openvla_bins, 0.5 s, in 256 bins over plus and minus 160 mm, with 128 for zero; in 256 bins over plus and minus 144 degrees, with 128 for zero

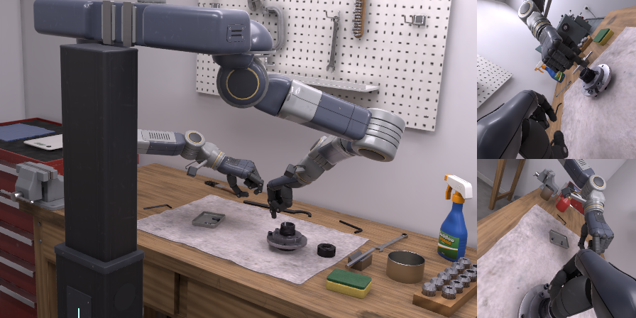R 105 151 1686, -11 95 31, -73 -29 63, 0, tips 28 51 84, 16 55 126, 6 44 78, -10 40 74, -24 39 69. L 44 109 1834, 45 82 35, -83 24 51, 9, tips 18 -30 106, 18 -64 108, 6 -44 74, -10 -40 66, -21 -39 60. Base. Camera 677, 4 -97 -26

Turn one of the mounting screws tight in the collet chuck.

128 130 129 128 111 123 0 127 127 128 129 125 127 128 128 126 128 128 124 128 128 126 128 128 128 128 128 128 23 128 128 128 128 128 128 128 128 128 128 128 128 128 128 128 128 128 128
